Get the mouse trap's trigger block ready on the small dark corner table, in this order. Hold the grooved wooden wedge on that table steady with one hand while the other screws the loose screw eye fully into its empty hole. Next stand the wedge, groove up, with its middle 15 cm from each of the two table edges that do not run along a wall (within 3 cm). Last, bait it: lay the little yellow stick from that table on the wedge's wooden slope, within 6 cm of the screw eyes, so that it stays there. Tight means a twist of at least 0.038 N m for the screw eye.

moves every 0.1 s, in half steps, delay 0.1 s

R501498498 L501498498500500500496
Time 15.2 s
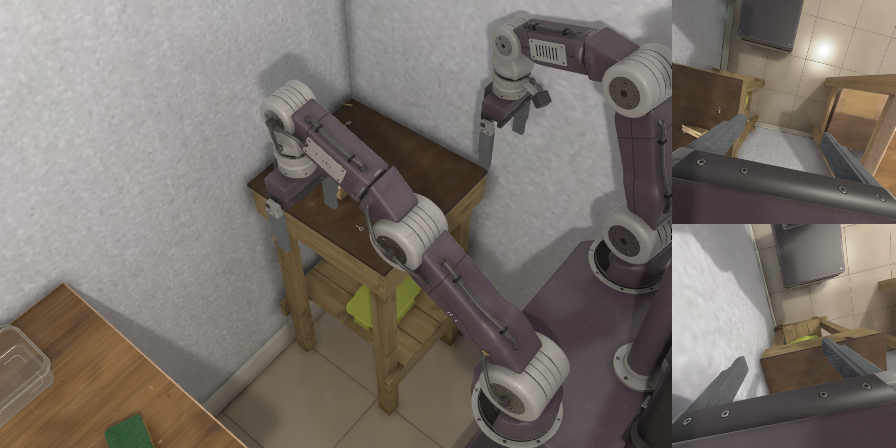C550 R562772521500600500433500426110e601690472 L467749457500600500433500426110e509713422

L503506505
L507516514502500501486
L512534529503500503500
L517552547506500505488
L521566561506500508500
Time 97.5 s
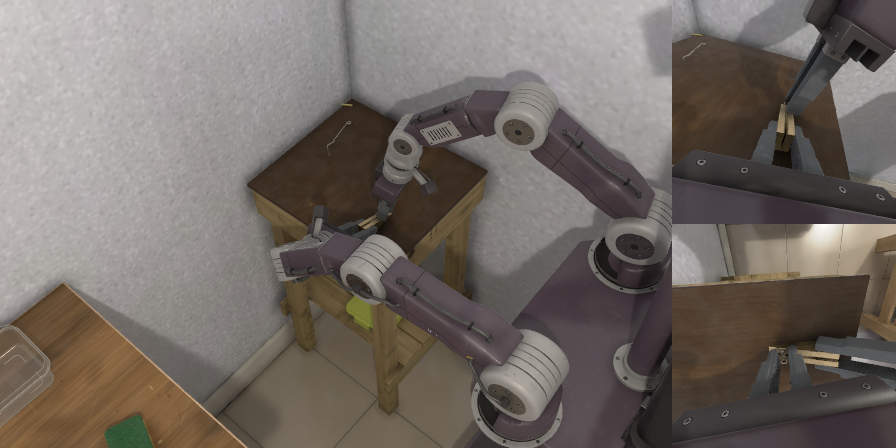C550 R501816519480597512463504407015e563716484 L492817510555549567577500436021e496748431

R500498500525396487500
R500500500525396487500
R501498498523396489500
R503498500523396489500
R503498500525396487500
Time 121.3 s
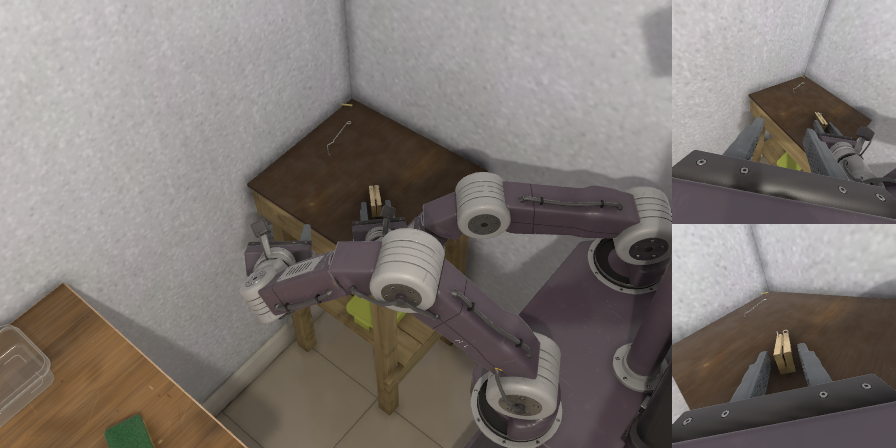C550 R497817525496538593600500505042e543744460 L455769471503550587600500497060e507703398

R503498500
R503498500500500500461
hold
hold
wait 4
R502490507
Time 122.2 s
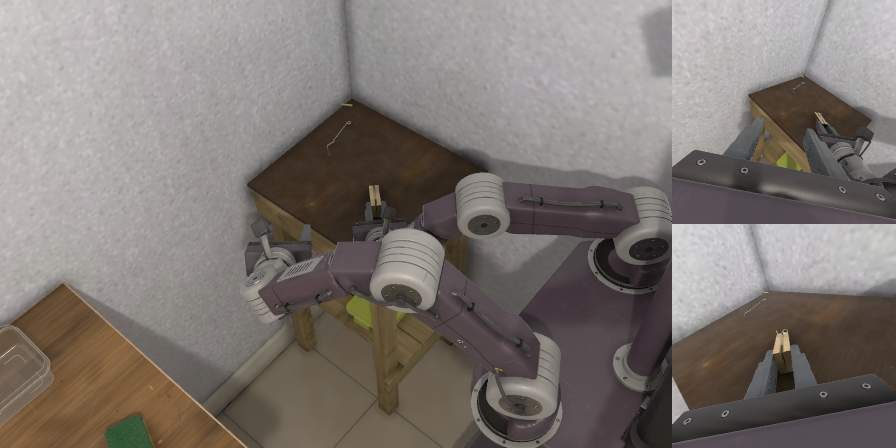C550 R497817525496538593600500505021e543744460 L455769471503550587600500497060e507703398

R501480517500498500500
R501470538500494500500
R500466564500490500500
R500474582499486502500
R499486592499482502500
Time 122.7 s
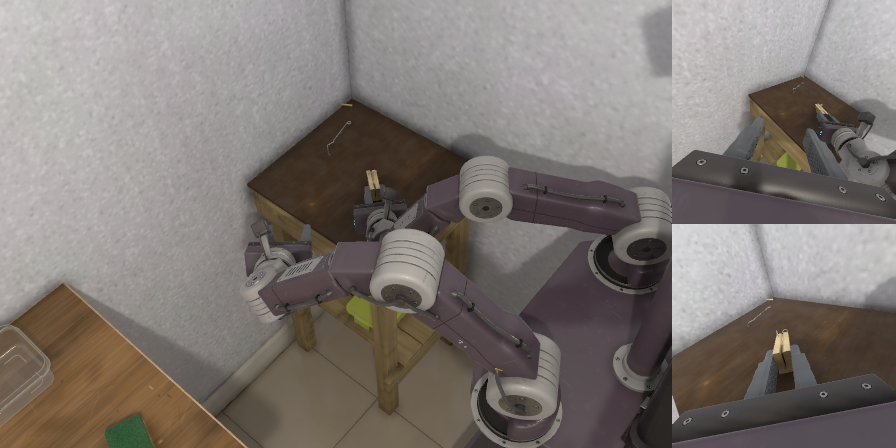C550 R496811535491538592600500510021e545739465 L455769471503550587600500497060e507703398

R499494595500480500500
R499496595500480500500
R499496595500480500500
R498496597500480500500
R498496597499480502500
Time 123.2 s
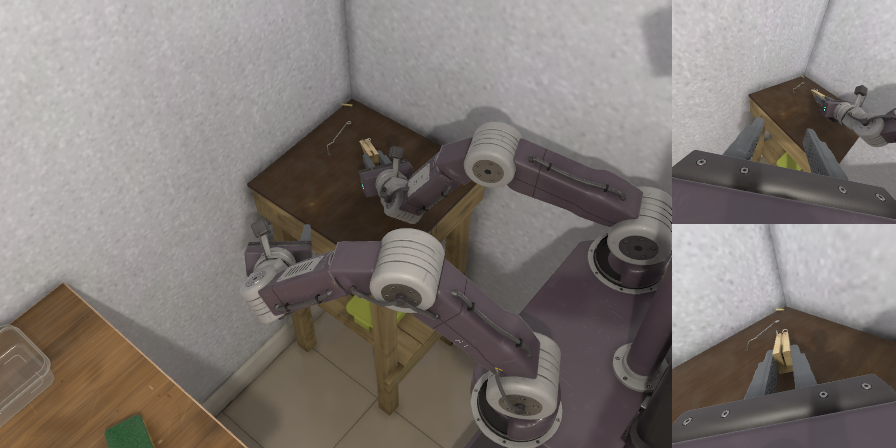C550 R496810563474539589596500528021e552735485 L455769471503550587600500497060e507703398

R499496595499480502500
R498498594500478500500
R495500594500478500500
R492504588500484500500
R490508581499490502500
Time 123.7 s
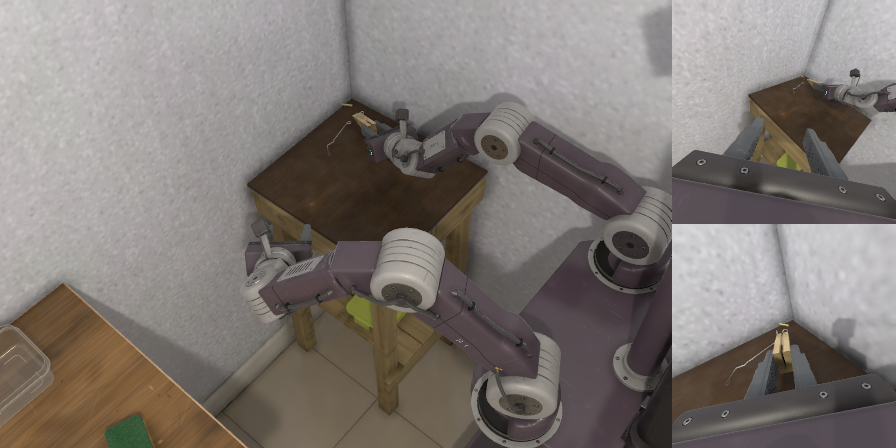C550 R495810585461540583590500543021e558739498 L455769471503550587600500497060e507703398

R487510566499494502500
R488510553500494500500
R490508536
R494504522502498501500
R496500507
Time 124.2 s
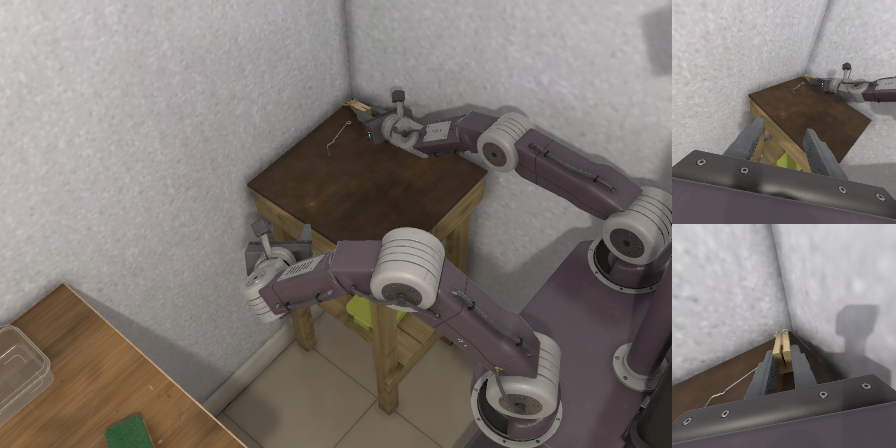C550 R492813600457540581588500547021e562754506 L455769471503550587600500497060e507703398

hold
hold
R501498498
hold
hold
R503498500
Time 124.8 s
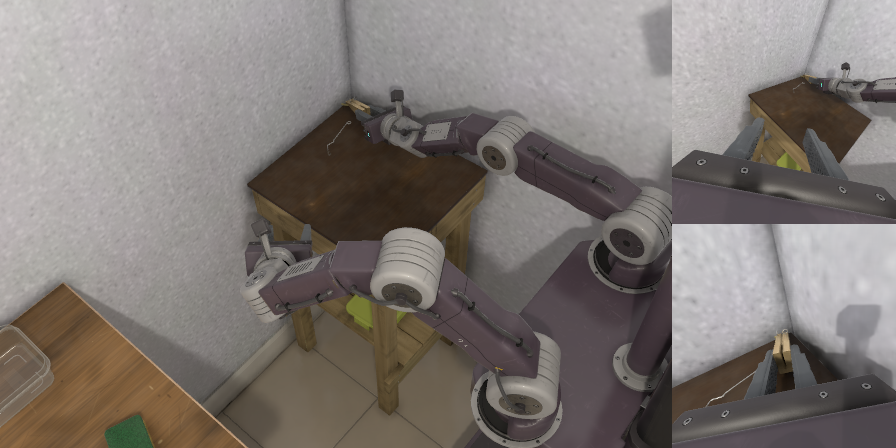C550 R491813600457540581588500547021e562755506 L455769471503550587600500497060e507703398

R503500505
R503502508
R503502508
R503502503
R503502500
